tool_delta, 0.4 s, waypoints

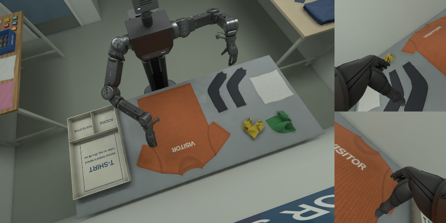R -164 1056 192, 0 100 0, 22 0 -97, 81, tips 13 -10 103, 18 89 104, 3 90 105, -11 90 102, -24 88 86. L 341 854 688, -10 99 -5, -40 0 92, 81, tips 13 10 103, 18 -89 104, 3 -90 105, -11 -90 102, -24 -88 86. Base. Camera 1187, -6 93 35, 100 7 0

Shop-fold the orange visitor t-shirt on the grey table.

R500500500t500500500i500500500m500500500r500500500l500500500 L493450585497532477500 B500500500
